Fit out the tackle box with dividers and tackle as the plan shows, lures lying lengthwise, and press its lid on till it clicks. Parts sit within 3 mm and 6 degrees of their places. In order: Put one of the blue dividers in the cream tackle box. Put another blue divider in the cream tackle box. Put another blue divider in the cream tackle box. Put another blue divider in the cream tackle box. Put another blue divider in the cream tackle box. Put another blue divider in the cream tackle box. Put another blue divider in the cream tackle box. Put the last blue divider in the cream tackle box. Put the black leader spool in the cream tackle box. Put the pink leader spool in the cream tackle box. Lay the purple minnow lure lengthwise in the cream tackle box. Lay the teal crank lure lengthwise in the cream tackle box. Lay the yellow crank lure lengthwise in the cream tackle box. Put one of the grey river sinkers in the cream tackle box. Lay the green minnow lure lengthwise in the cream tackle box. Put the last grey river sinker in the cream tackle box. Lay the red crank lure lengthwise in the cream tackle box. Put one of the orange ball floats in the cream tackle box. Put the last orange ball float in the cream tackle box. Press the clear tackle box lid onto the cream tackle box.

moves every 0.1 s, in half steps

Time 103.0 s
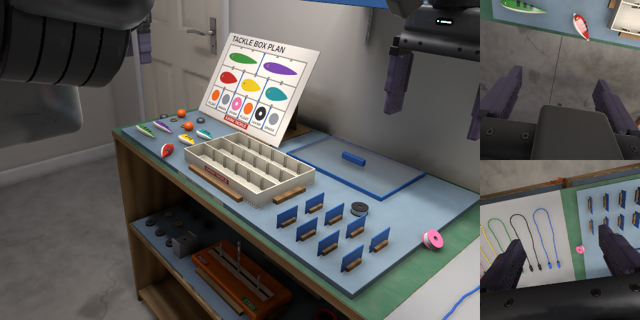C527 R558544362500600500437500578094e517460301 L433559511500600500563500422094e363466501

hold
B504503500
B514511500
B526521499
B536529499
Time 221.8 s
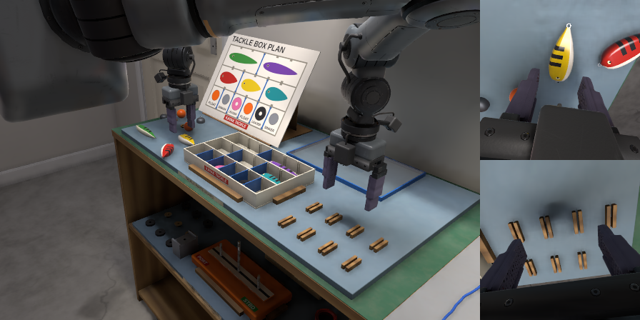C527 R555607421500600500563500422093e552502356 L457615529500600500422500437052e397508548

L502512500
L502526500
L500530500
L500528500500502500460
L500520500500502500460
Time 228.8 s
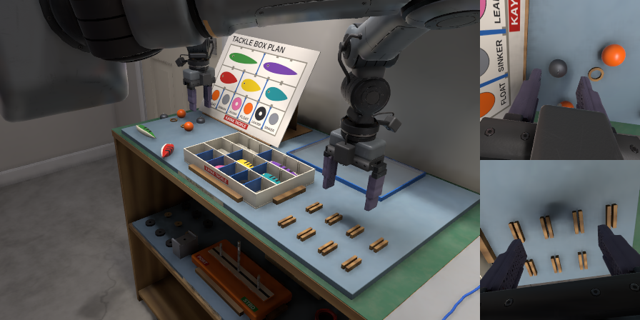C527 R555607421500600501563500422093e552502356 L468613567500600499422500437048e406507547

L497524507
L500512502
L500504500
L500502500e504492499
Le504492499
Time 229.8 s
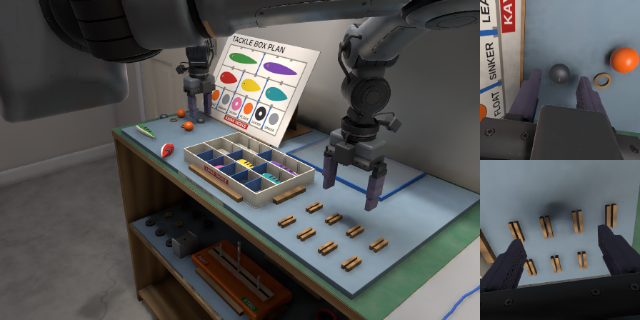C527 R555607421500600500563500422093e552502356 L468619568500600500422500437048e408510547

L502528500500500500460
L500520500500500500460
L498512500500500500460
hold
L500500500500500500466
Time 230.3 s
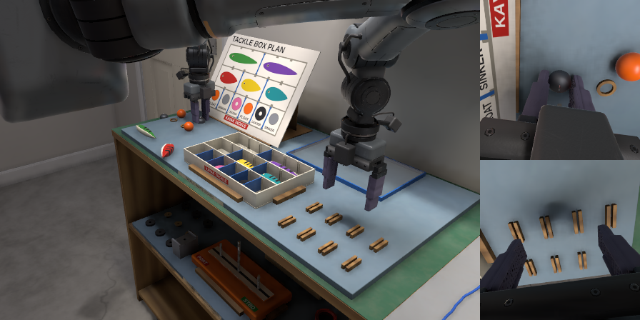C527 R555607421500600500563500422093e552502356 L468623568500600500422500437029e409513547

hold
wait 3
L502486500
L502468500
L502444498
L503432487
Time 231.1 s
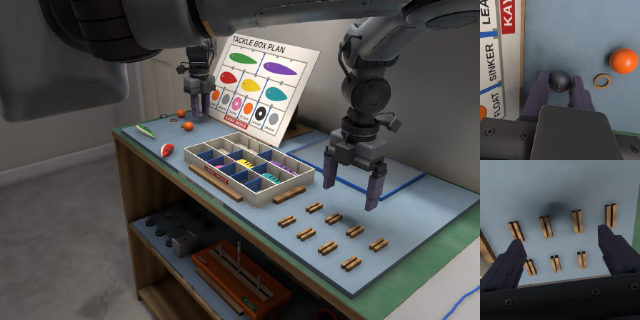C527 R555607421500600500563500422093e552502356 L468616568500600500422500437029e407509547

L515446458
L528470429e509478496
L534488409
L536498402
L536502402
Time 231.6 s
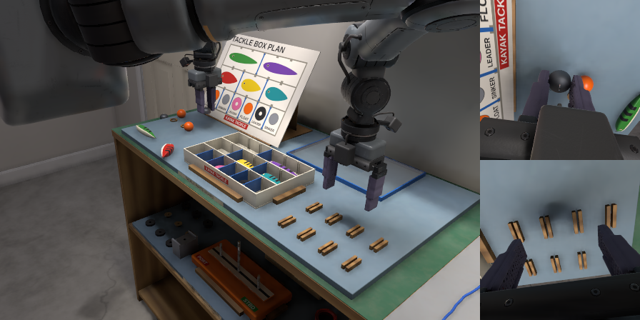C527 R555607421500600500563500422093e551503356 L475608548500600500422500437029e410505546

L536502402
L536502402500500500500e546502488
L536502402e557500481
L538502402
L536502402
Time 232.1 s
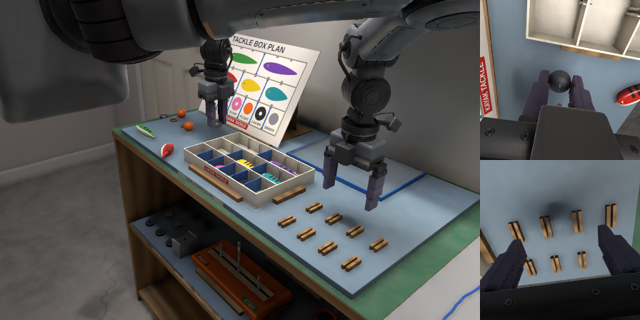C527 R555607421500600500563500422093e551503356 L485609521500600500422500437029e423506542

L536502400
L536502402
L536500402e566506463
L536500402e568504457
L536502402e568508453
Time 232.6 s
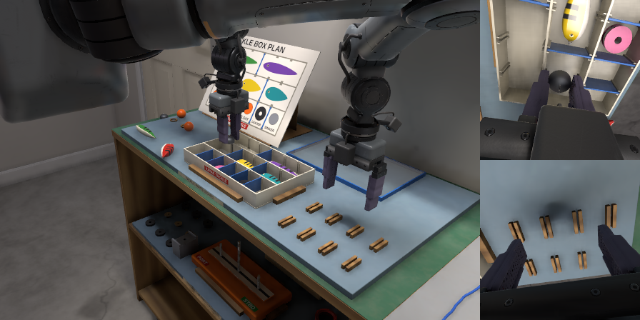C527 R555607421500600500563500422093e552502356 L494609494500600500422500437029e441508532

L536502402e565512449
L536502402e563512443
L536502402e564510437
L538500402
L537500404e558496426
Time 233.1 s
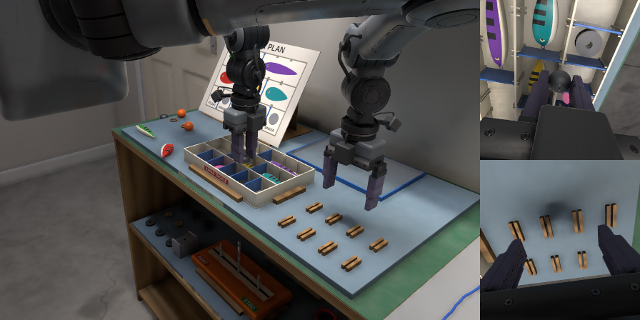C527 R555606421500600500563500422093e552502356 L505610466500600500422500437029e459512515

Re500502498 L532502409e553488421
L529500418e542494430
L524500440e528504449
L516498462e518500468
L508498480e508500482
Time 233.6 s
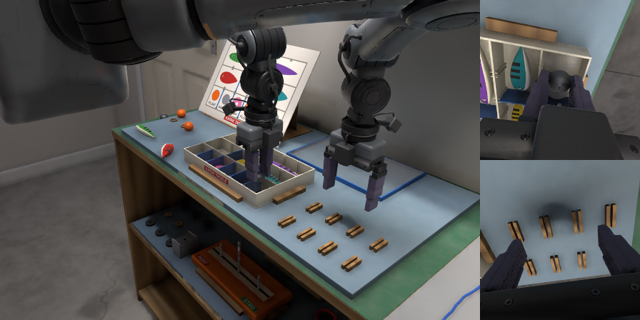C527 R555607421500600500563500422093e551503356 L511610447500600500422500437029e469511498

L504500489
hold
hold
hold
L500510500
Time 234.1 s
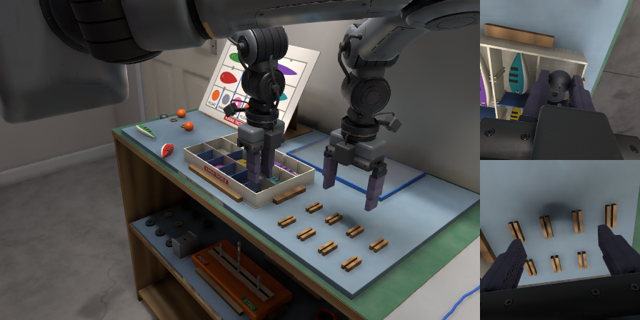C527 R555607421500600500563500422093e551503356 L512611445500600500422500437029e469511497

L498522500
L498530500
L500534500
L500534500
L500530500500500500510
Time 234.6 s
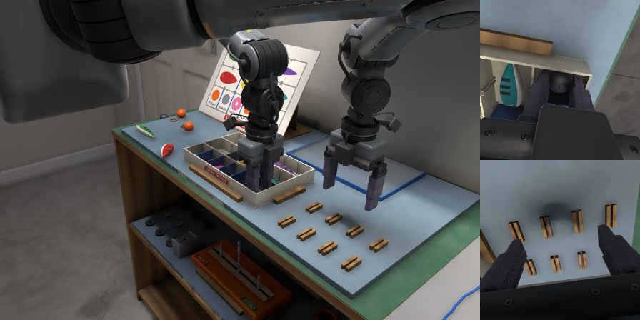C527 R555607421500600500563500422093e551503356 L512619445500600500422500437029e470516496

L500520502500500500506
L500510502
hold
L500500500
hold
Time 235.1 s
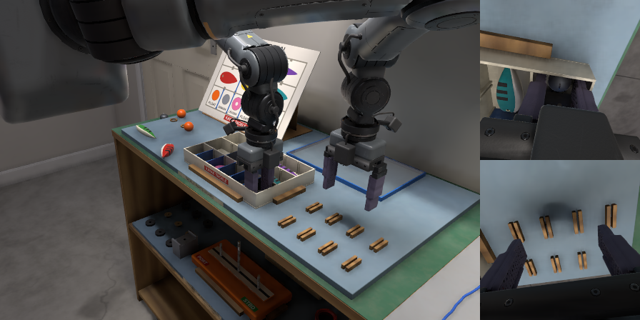C527 R555607421500600500563500422093e551503356 L512621446500600500422500437035e470518495

hold
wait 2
L500488500
L500472500
L500460500
L498454502
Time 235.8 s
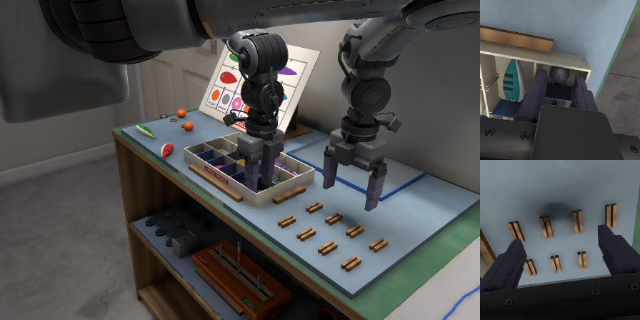C527 R555607421500600500563500422093e551503356 L512615446500600500422500437035e469515497

L488456513
Re500502500 L473466528500500500509e483470536
L456482550e470474558
L439496568
L431500576
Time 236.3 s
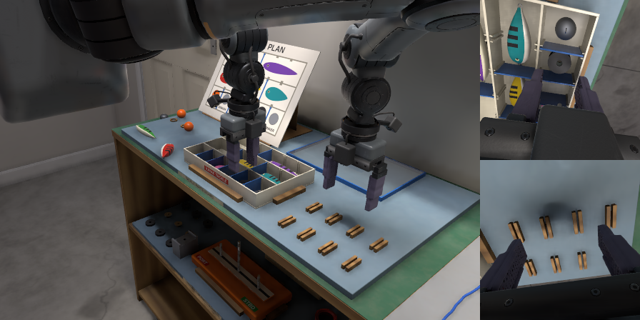C527 R555607421500600501563500422093e552503356 L500609458500600500422500437044e463509510

L429500579
L429500579
L429500579e429484569
L429500579
L429500579
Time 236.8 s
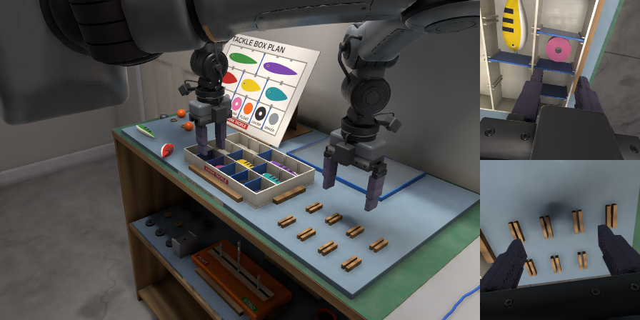C527 R555607421500600501563500422093e551503355 L483608478500600500422500437044e443506530

L429500577
L429502577
L429502579e405488543
L429500579
L431500578
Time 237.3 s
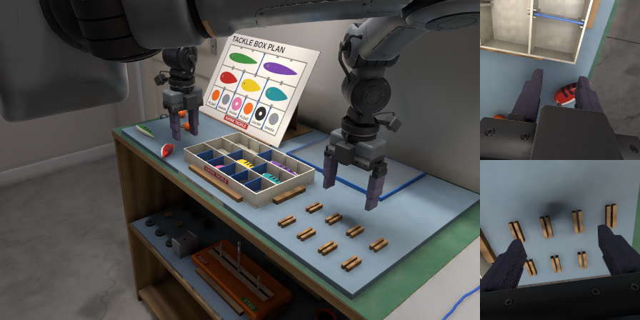C527 R556607421500600501563500422093e552503356 L462608502500600500422500437044e416504544

L429502577
L429500579
L429500579
L431500578e383518499
L429500579
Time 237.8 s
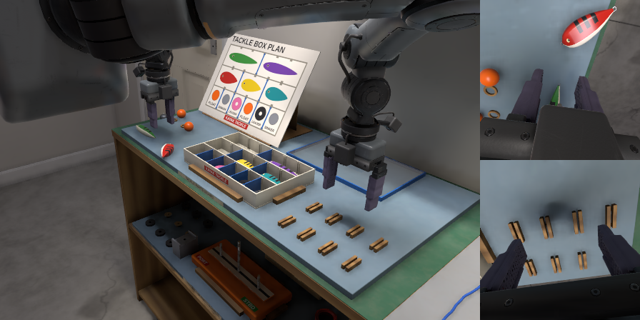C527 R555607421500600501563500422093e552503356 L444609522500600500422500437044e384506548

L429500577
L431500576
L436508571
L444516563
L464524541
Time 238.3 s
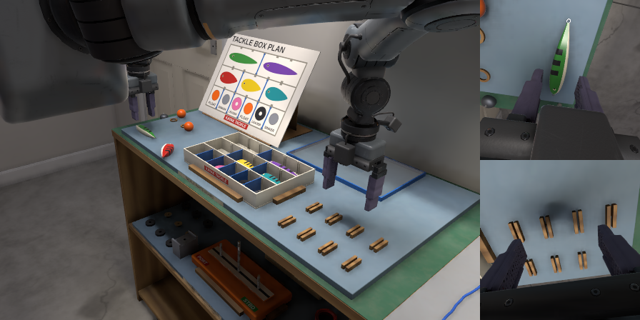C527 R555607421500600501563500422093e551503355 L425611543500600499422500437044e359511542

L485526517
L497522505
L500512502
hold
hold
hold
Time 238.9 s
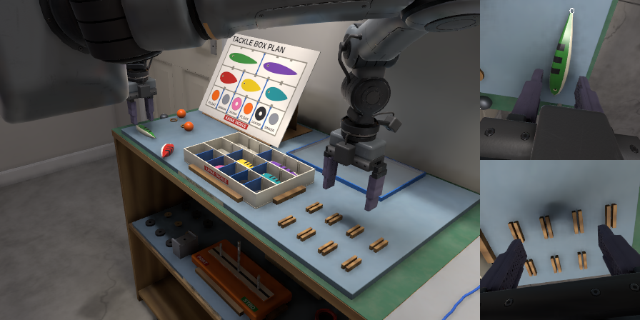C527 R555607421500600500563500422093e552503356 L424615544500600500422500437044e359512542

L500514500
L500526500
L500530500
L500528502500500500460e508516500
L500522500500500500460
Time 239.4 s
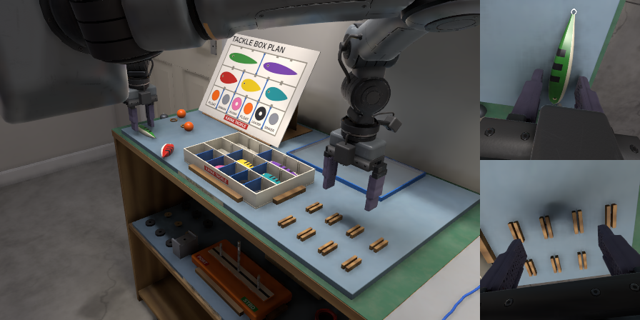C527 R555607421500600500563500422093e551503356 L424621545500600500422500437044e361514543

L500512498500500500460
hold
L500500502500500500460
L500500500500500500473
L500500500
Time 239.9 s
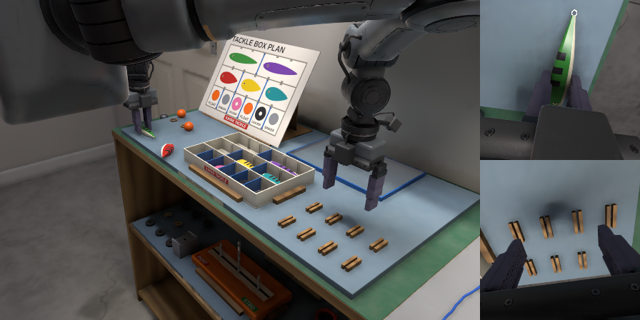C527 R555607421500600500563500422093e551503355 L424622544500600500422500437024e361515543

hold
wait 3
L500486500
L502468500
L506444499
L517432492
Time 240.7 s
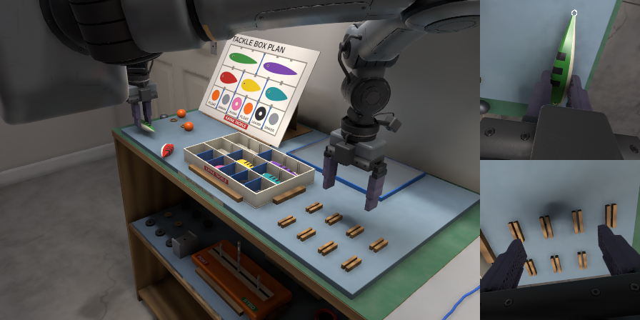C527 R555607421500600500563500422093e551503355 L424615544500600500422500437024e359514542

L544448478
L574474466
L593492457
L599500454
L599502454
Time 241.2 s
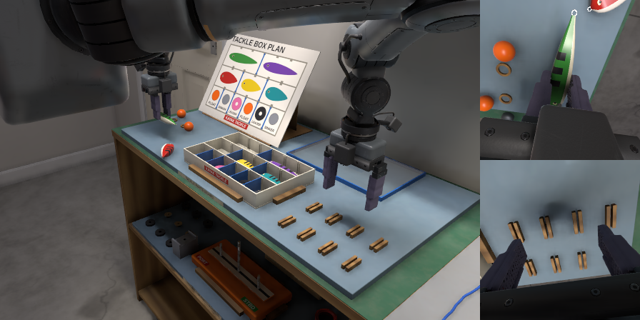C527 R555607421500600500563500422093e551503356 L444608535500600500422500437024e378511548

L599502454e612494508
L599502454e611496501
L597504455e607498493
L596504453
L597502455
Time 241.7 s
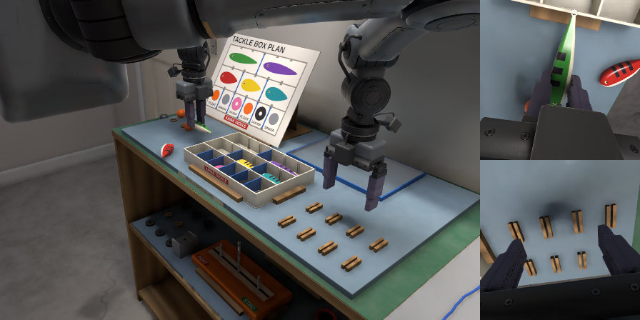C527 R555607421500600500563500422093e552503356 L471609522500600500422499437024e409510547

L599502454
L597504455
L593502455
L584502461e581504460
L564502472e560498467
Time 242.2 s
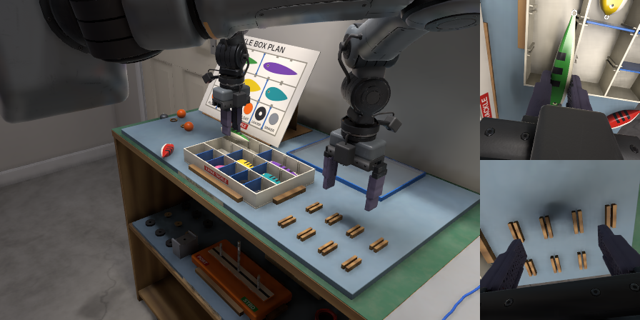C527 R555607421500600500563500422093e552503356 L495610510499600500422499437024e435513536

L541500481
L523500491
L511500496
hold
hold
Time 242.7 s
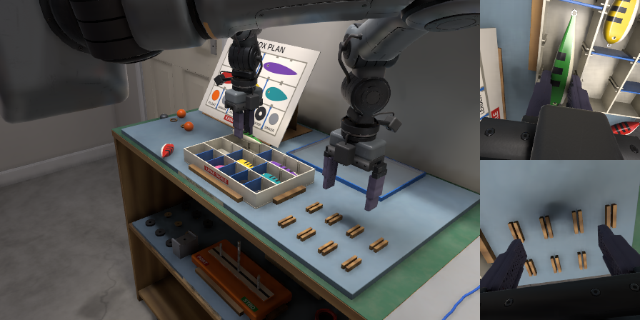C527 R555607421500600500563500422093e552503356 L503610507500600500422500437024e441513532

hold
L500512500
L500524500
L500532500
L500536500
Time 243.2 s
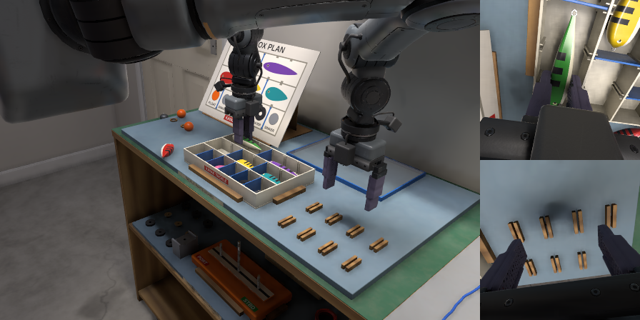C527 R555607421500600500563500422093e552503356 L503616507500600500422499437024e441516532

L500534500
L500530498500500500510
L500520500500500500506
L500512500
hold
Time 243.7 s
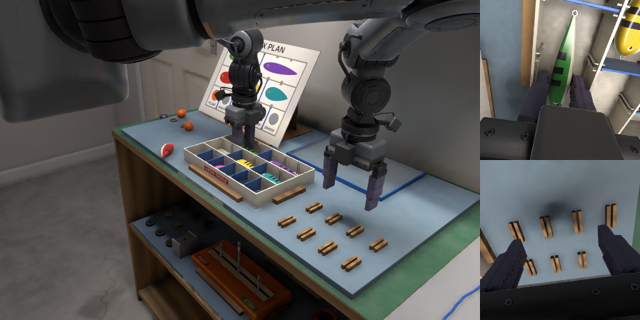C527 R555607421500600500563500422093e552503356 L503621507500600500422500437031e442520531

hold
hold
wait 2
L500488500
L500474500
L500460502
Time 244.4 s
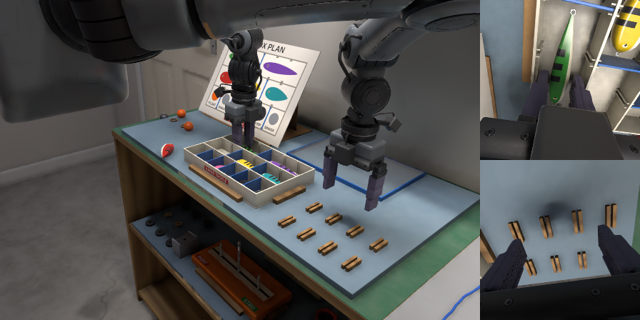C527 R555607421500600500563500422093e552503356 L503618506500600500422500437030e442518532

L498454502
L490456510e486468511
L479464525e477458517
L458478550e457458528
L439494566500500500518e436476536
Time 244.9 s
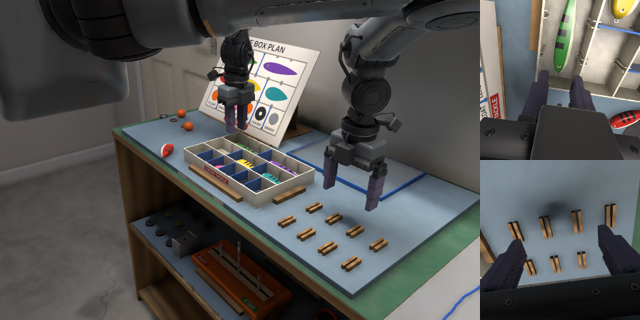C527 R555606421500600500563500422093e552503356 L496608515500600500422500437030e436509536

L432500574
L431502576
L431498578
L431500578
L429502577e428494518
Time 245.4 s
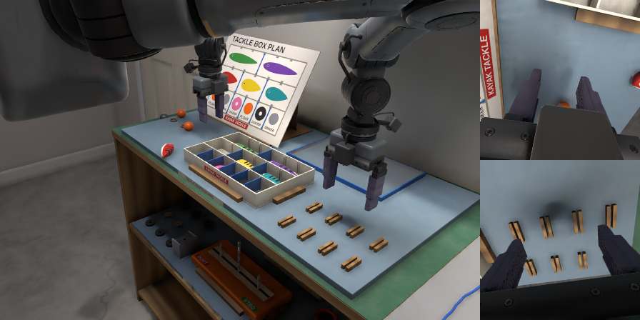C527 R555607421500600501563500422093e552503356 L479609534500600500422500437048e414507545

L429500577e431492513
L431498578e431494511
L431500578e430496509
L431502576e435500504
Re500500502 L429502577e443498500
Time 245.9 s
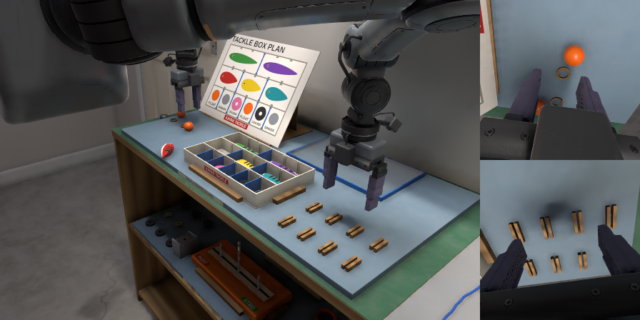C527 R555607421500600500563500422093e551503356 L458609558500600500422500437048e395506548

L431498576e445500500
L433498580
L431502578
L431500576
L438508571
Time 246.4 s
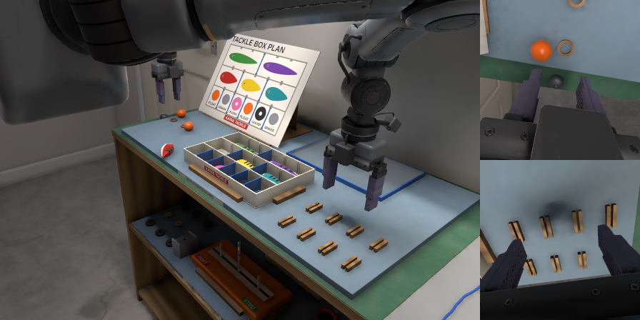C527 R555607421500600501563500422093e551503356 L439609579500600499422500437048e381507548

L445518559
L465526536
L485528516
L497522505
L500512502
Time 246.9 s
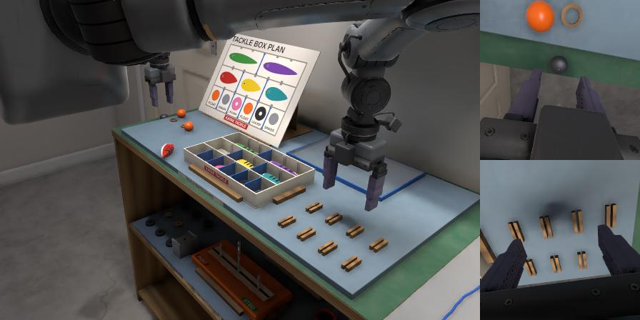C527 R555607421500600500563500422093e551503356 L433615586500600500422500437048e380510548

hold
hold
hold
L502512500
L502524500
L502534500
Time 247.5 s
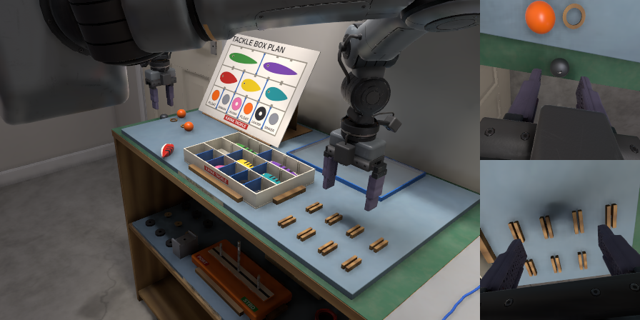C527 R555607421500600500563500422093e551503356 L433618586500600500422500437048e381511548

L500540500
L500536500
L500526500500500500460
L500516500500500500460
L500510500500500500460
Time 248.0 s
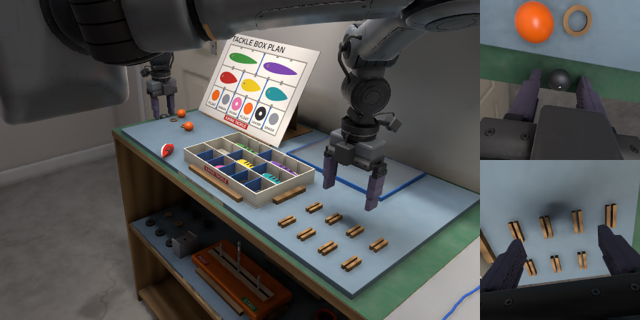C527 R555607421500600500563500422093e551503356 L433626586500600500422500437048e384515548

hold
L500500500500500500464
hold
hold
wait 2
L500486500
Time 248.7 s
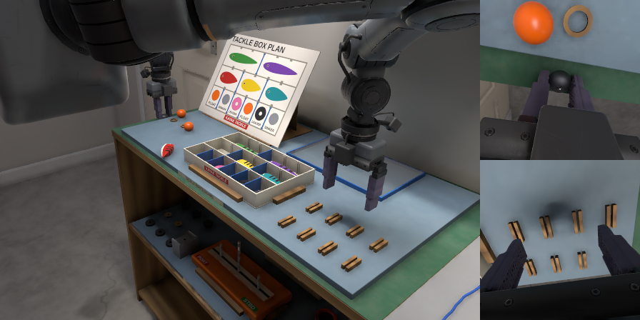C527 R555607421500600500563500422093e551503356 L433627586500600500422500437029e385516548

L500468500
L500446500
L503428497
L511430477
L523446454
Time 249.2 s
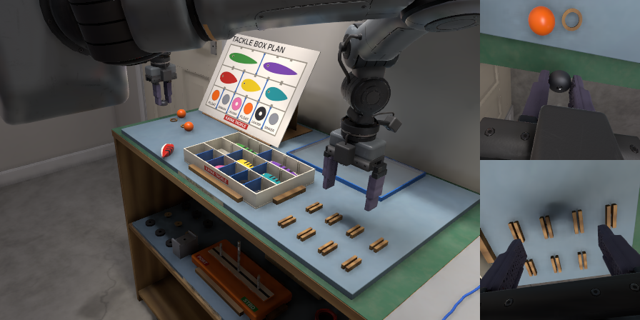C527 R555607421500600501563500422093e551503356 L434612584500600500422500437029e379510548

L534472429
L543492413
L545502406
L545502404e521492504
L545502406
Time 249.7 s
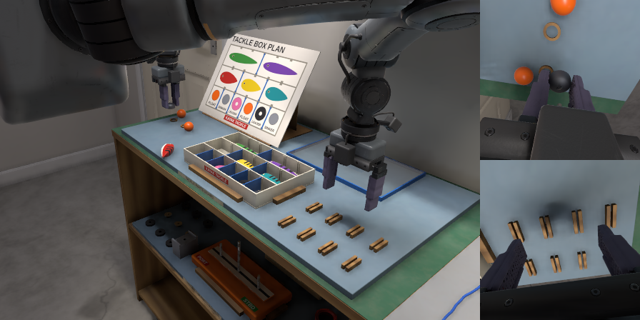C527 R555607421500600500563500422093e552502356 L445608561500600500422500437029e380508548

L546502408
L545504404
L545500406
L546500408e556496502
L545502406
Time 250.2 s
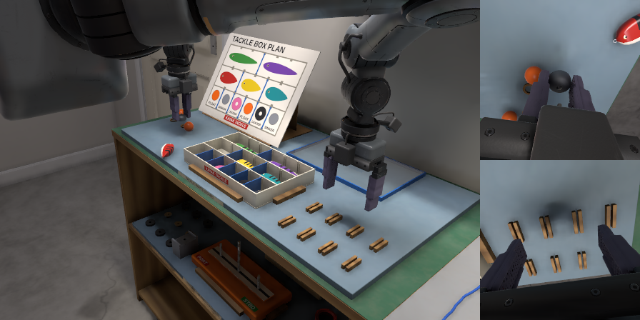C527 R555607421500600500563500422093e552502356 L457609535500600500422500437029e393509549

L545502406500500500500
L545502406
L545502406e581502487
L545502406
L545500406
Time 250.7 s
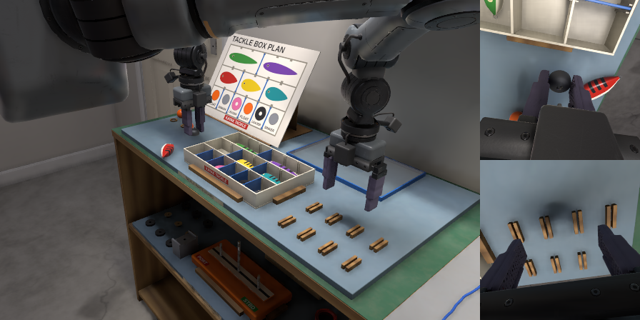C527 R555607421500600500563500422093e552503356 L468610511500600500422500437029e414510545

L545500406
L542502411
L536502423e574506466
L527502443e555502472
L519500463
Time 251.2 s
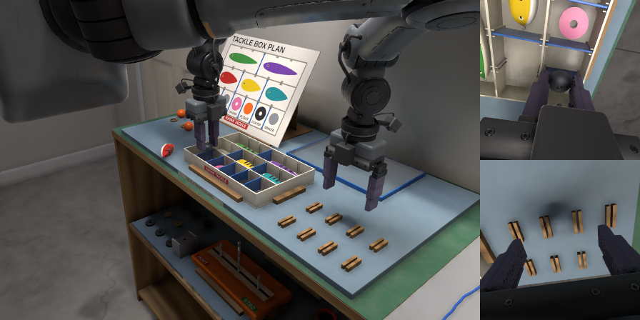C527 R556607421500600500563500422093e552503356 L480610487500600500422500437029e435512536

L510498481
L504498491
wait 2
L500500500
hold
L500502500
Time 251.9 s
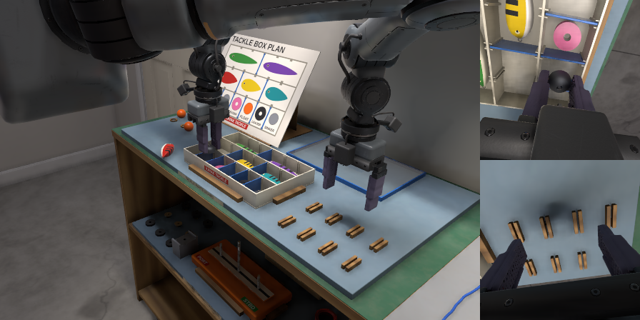C527 R555607421500600500563500422093e551503356 L481610484500600500422500437029e438513535

L500510500
L500520502
L500530500
L500534500
L500532500
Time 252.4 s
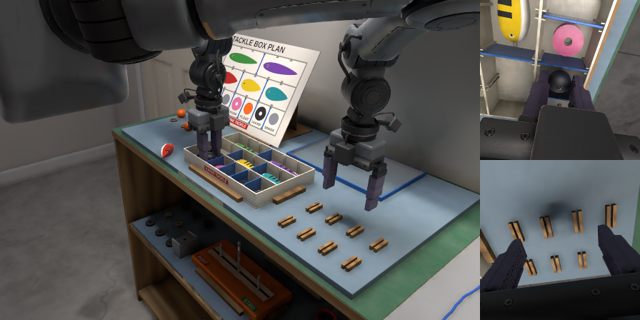C527 R555607421500600500563500422093e551503356 L481617484500600500422500437029e438517534

L498528500500500500510
L498520500500500500506
L500510500
L502504500
hold
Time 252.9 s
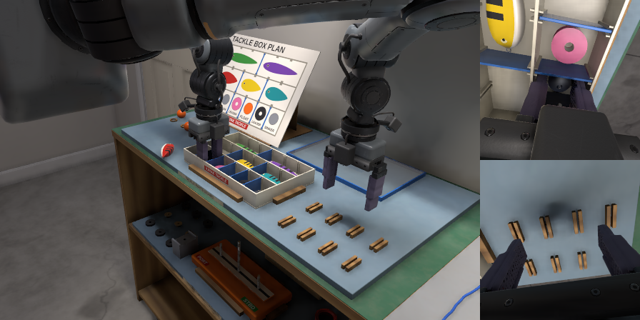C527 R555607421500600500563500422093e551503356 L481621484500600500422500437039e438520534

L500500500
hold
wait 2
L500486500
L500470500
L500458502
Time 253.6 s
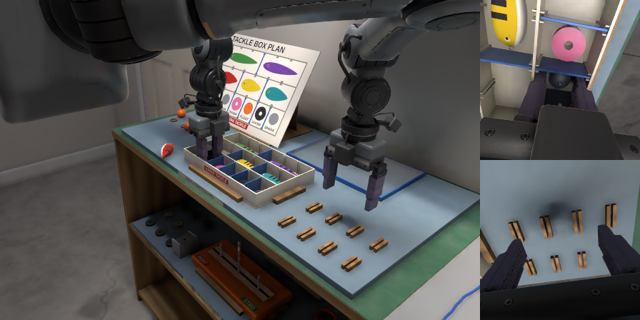C527 R555607421500600500563500422093e551503356 L481618484500600500422500437035e438518534

L498452502e495464505
L490460508500508500500
L479474519500516500517
L463488528500524500500
L453496539500532500500
